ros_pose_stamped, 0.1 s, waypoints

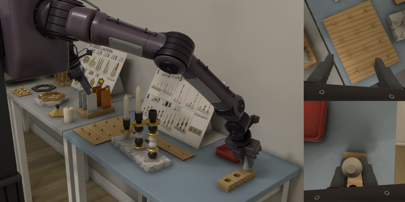R 601 -475 62, 46 7 -89, 15 -99 0, 20. L 392 246 198, 38 -23 -90, -51 -86 0, 70. Base. Camera -393 -1138 709, 60 72 -34, 77 -64 0
right_pose: {position: {x: 0.6011, y: -0.4746, z: 0.0616}, orientation: {x: -0.968, y: -0.071, z: -0.239, w: 0.019}}
right_gripper: {position: 0.0202}
left_pose: {position: {x: 0.3924, y: 0.2458, z: 0.1977}, orientation: {x: 0.939, y: -0.256, z: 0.220, w: 0.061}}
left_gripper: {position: 0.0701}
base: {forward: 0.0000, left: 0.0000, turn_left: 0.000}

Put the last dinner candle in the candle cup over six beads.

right_pose: {position: {x: 0.5971, y: -0.4692, z: 0.1085}, orientation: {x: -0.968, y: -0.071, z: -0.241, w: 0.018}}
right_gripper: {position: 0.0136}
left_pose: {position: {x: 0.3926, y: 0.2456, z: 0.1977}, orientation: {x: 0.939, y: -0.256, z: 0.220, w: 0.061}}
base: {forward: 0.0005, left: -0.0003, turn_left: 0.000}
